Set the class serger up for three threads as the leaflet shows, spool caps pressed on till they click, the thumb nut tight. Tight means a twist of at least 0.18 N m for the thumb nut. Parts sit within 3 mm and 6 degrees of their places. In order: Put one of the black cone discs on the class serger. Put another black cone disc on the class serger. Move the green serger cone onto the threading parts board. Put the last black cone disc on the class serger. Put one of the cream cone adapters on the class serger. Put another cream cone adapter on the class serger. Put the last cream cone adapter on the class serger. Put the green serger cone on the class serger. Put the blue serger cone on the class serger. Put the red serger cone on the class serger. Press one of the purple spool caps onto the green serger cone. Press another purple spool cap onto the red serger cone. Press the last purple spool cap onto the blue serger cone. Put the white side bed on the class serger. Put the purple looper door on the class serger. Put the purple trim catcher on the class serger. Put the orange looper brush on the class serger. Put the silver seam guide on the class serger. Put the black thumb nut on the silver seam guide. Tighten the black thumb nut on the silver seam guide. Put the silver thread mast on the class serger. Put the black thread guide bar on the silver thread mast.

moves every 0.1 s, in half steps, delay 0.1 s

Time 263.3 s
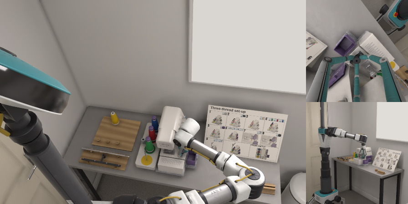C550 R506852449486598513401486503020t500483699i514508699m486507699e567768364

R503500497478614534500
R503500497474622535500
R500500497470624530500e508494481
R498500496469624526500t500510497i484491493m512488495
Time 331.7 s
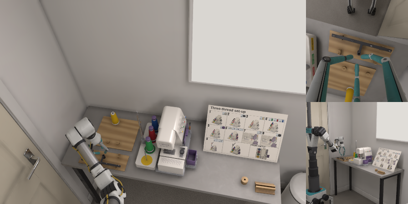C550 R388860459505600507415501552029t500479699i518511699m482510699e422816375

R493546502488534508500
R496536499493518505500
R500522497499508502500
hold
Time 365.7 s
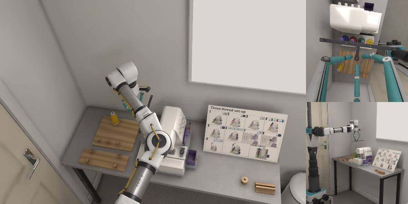C550 R449788477501600499441500419033t500478699i521513699m481511699e479739393

R494456459e530458473
R494470425500500500500e561474459
R490476394e583478442
R489474367e596466423
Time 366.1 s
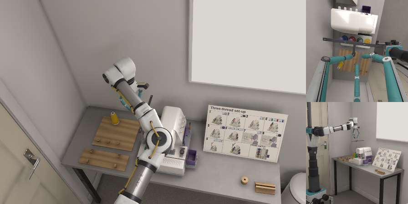C550 R448780472501600500441500419033t500478699i521513699m481511699e482730389

R486476352e592468418
R481476346
R477484345
R472502354
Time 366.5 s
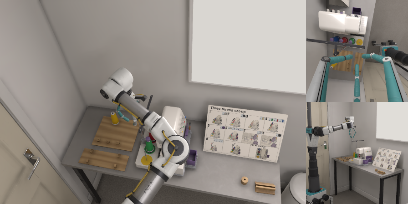C550 R446776450501600501441501419033t500478699i521513699m481511699e498725377

R471520368
R472530395e540510457
R479530424e528508469
R487520456e519508480
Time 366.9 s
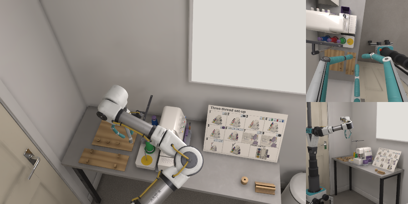C550 R442778428501600501441501419033t500478699i521513699m481511699e507727367

R492510478
hold
hold
hold
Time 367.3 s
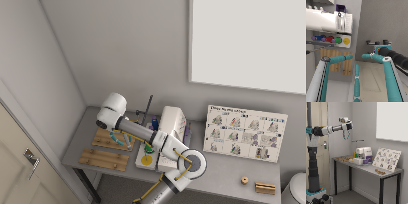C550 R441781422501600500441500419033t500478699i521513699m481511699e509727365

hold
hold
hold
hold
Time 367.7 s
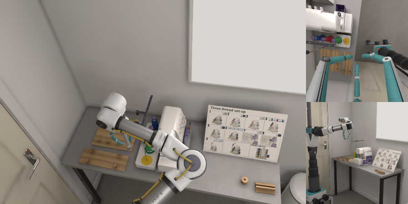C550 R441781422501600500441500419033t500478699i521513699m481511699e509727365

hold
hold
hold
hold
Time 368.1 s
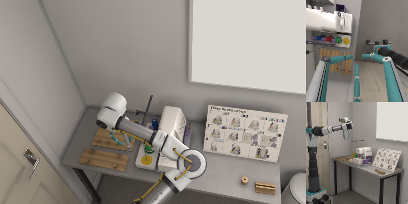C550 R441781422501600500441500419033t500478699i521513699m481511699e509727365

done
